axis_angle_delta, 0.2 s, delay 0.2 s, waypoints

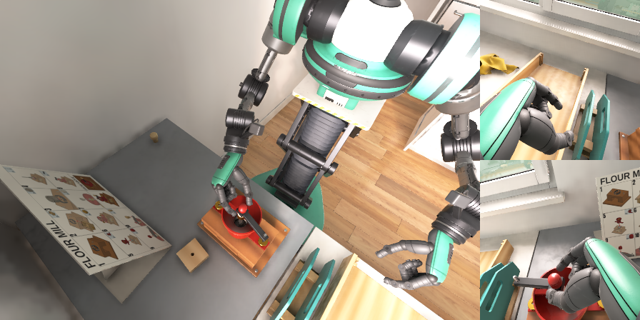R 521 -34 217, 22 71 -67, 95 -31 -2, 19, tips 16 22 125, 15 70 126, 6 43 70, -10 41 62, -22 39 56. L 441 314 221, 40 -58 -70, -82 -57 0, 24, tips 15 -20 124, 15 -74 125, 6 -43 74, -10 -40 66, -22 -39 60. Base. Camera 733 87 775, -48 -30 -82, -59 81 5

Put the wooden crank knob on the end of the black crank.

right position: 0.0 -0.1 0.2; gripper: 2.0; thumb: -0.1 -0.2 0.0; index: 0.0 0.2 0.0; middle: 0.0 0.0 0.5; ring: 0.0 0.0 0.3; little: 0.0 0.1 0.2
left position: 0.0 -0.1 0.0; rotation: 0.16 0.18 -0.97 0.5; gripper: 2.4; thumb: 0.0 0.0 0.0; index: 0.0 0.0 0.0; middle: 0.0 0.0 -0.1; ring: 0.0 0.1 0.0; little: 0.0 0.0 0.0
base: 0.0 0.0 0.0
